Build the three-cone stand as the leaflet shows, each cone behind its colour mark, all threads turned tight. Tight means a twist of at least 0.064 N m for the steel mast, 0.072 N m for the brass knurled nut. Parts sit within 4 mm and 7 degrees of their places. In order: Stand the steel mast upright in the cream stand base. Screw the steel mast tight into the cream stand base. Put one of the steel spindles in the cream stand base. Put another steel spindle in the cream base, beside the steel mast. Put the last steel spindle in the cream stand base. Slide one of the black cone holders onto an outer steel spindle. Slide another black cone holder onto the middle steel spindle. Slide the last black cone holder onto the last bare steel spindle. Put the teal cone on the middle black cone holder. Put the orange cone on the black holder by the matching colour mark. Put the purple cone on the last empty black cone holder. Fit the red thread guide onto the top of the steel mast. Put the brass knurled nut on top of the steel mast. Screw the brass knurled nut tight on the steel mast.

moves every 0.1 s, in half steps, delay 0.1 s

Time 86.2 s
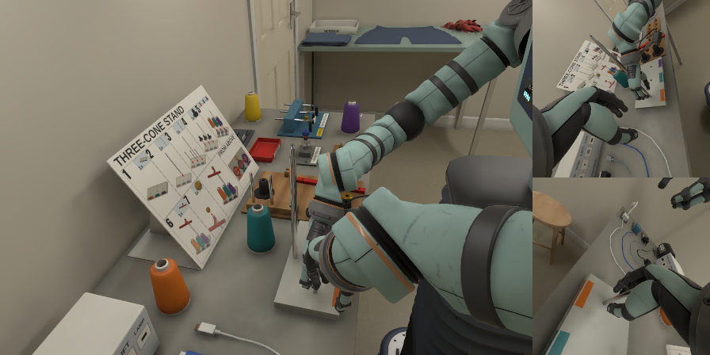C534 R516630361496600500449498414019t513523604i520555605m505556605e575589438 L516595326501600500541500409032t513483605i520438606m505438605e568518256

R502470501
R502446501
R502428501
R504420505500502500500
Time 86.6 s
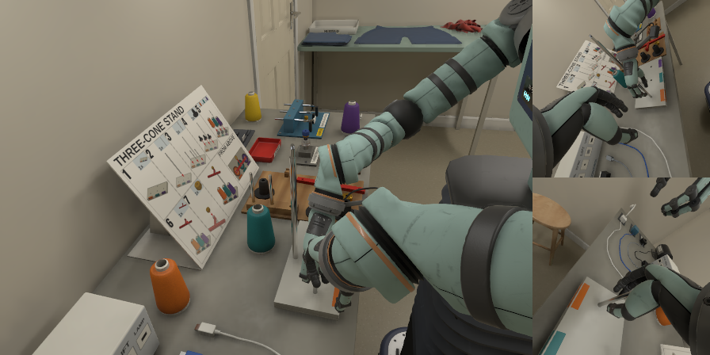C534 R516624361496600500449498414020t513523604i520555605m505556605e574588439 L516595326501600500541500409032t513483605i520438606m505438605e568518256

R511428524500504500500e477468534
R518440545500506500500e484472557
R523456570499508498500e498478578
R529470589499508498500e512486588
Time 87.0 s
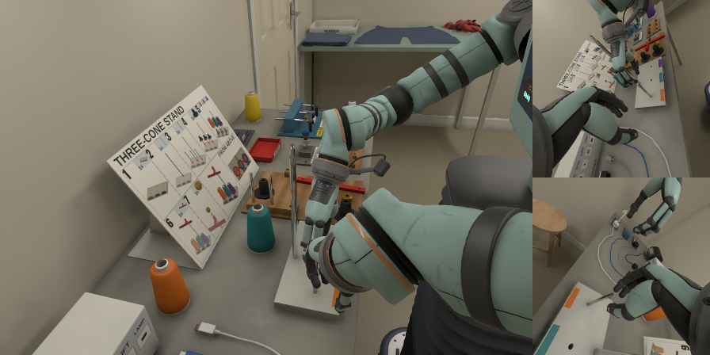C534 R518609366496600500446498416020t513523604i520555605m505556605e570582447 L516595326501600500541500409032t513483605i520438606m505438605e568518256

R528480600499506498500
R521490602499506496500
R502496602501508496500
R485502601501508498500
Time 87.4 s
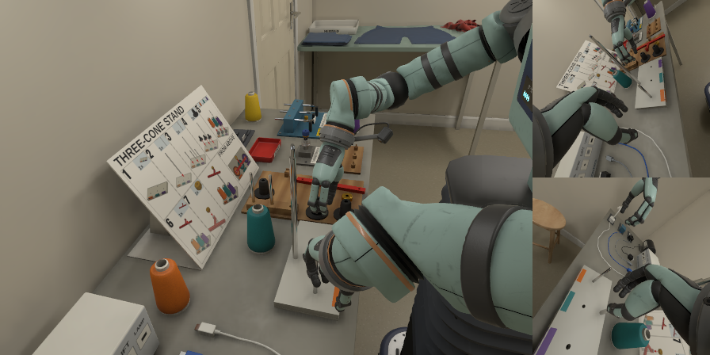C534 R523604387497600500442498419020t513523604i520555605m505556605e575580466 L516594326501600500541500409032t513483605i520438606m505438605e568518256

R464506595499508498500
R449508587499506498500
R439508581501506498500e502490512
R434506579
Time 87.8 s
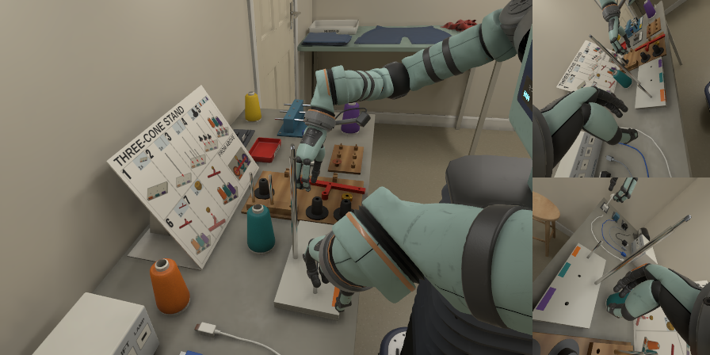C534 R515606407498600499437499422020t513523604i520555605m505556605e580578477 L516595326501600500541500409032t513483605i520438606m505438605e568518256

R437506574500504500500
R442506570500504500500
R453504558
R467500543501502502500
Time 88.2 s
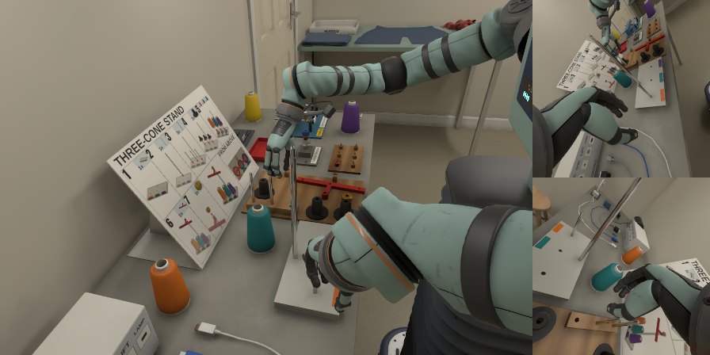C534 R501608423500600499435500424020t513523604i520555605m505556605e578575477 L516595326501600500541500409032t513483605i520438606m505438605e568518256

R484498524
hold
hold
hold
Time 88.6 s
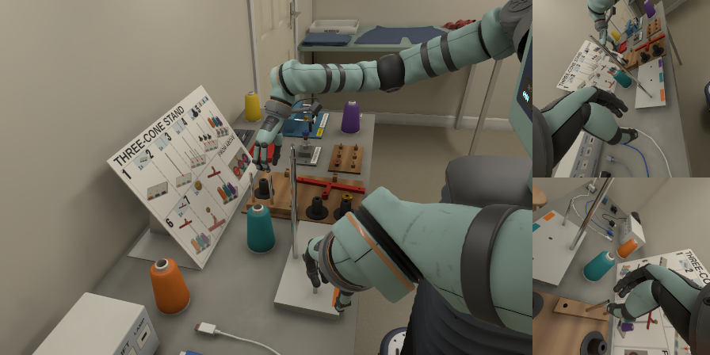C534 R496608429500600500434499425020t513523604i520555605m505556605e577573476 L516595326501600500541500409032t513483605i520438606m505438605e568518256

R501518502
R501538502
R502548499502500499500
R502552499
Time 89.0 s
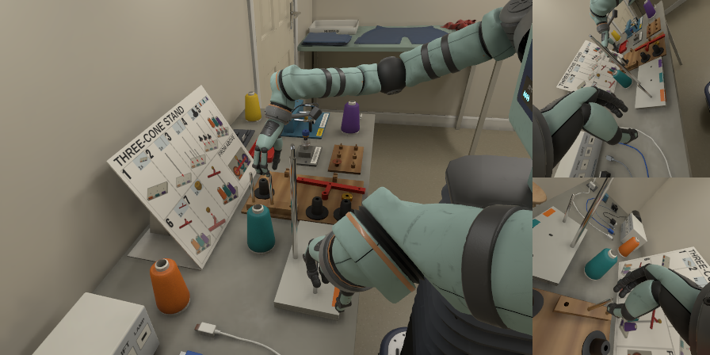C534 R496613429499600500434499425020t513523604i520555605m505556605e577575475 L516595326501600500541500409032t513483605i520438606m505438605e568518256

R502548501
R502544501500502500500
R502540501
R502532501
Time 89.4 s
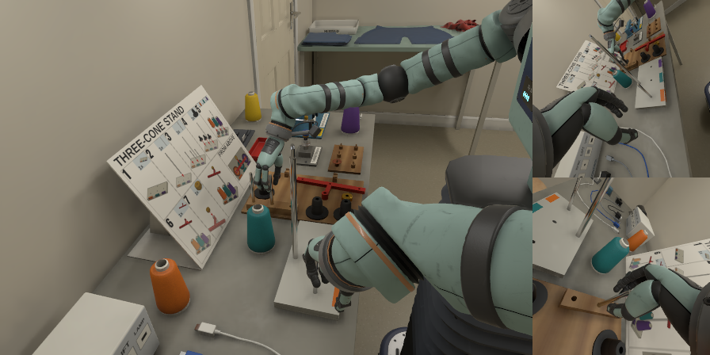C534 R496624429500600500434500425020t513523604i520555605m505556605e578580472 L516595326501600500541500409032t513483605i520438606m505438605e568518256

R502516501
hold
R502498501
hold
Rt500503500i500499500m500498500
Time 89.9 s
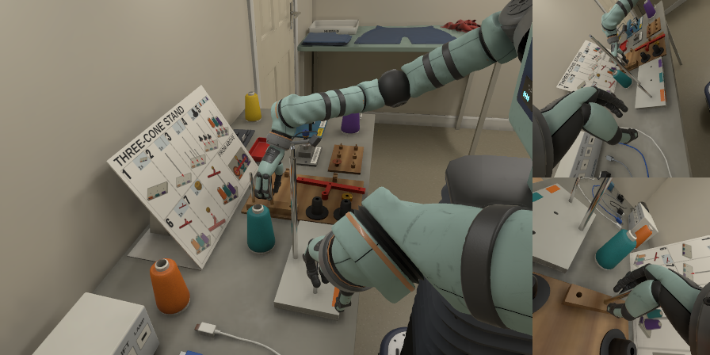C534 R496629429500600501434500425020t513523604i520555605m505556605e579581471 L516595326501600500541500409032t513483605i520438606m505438605e568518256

Rt500505500i500496500m500495500
hold
Rt500504500i500496500m500495500
Rt500504500i500496500m500495500
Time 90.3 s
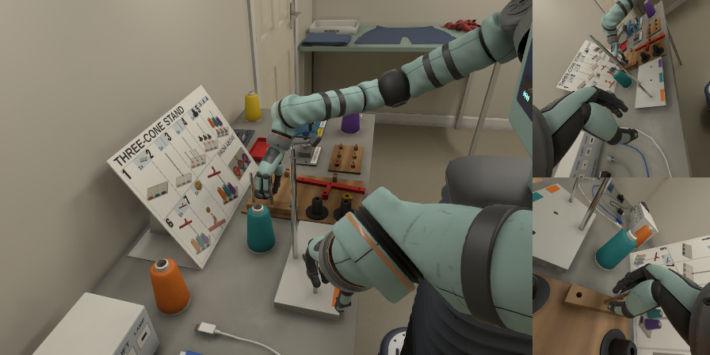C534 R496629429500600501434500425012t513527604i520552605m505551605e579581471 L516595326501600500541500409032t513483605i520438606m505438605e568518256

Rt500504500i500496500m500495500
Rt500504500i500496500m500495500
Rt500504500i500496500m500495500
Rt500504500i500496500m500495500
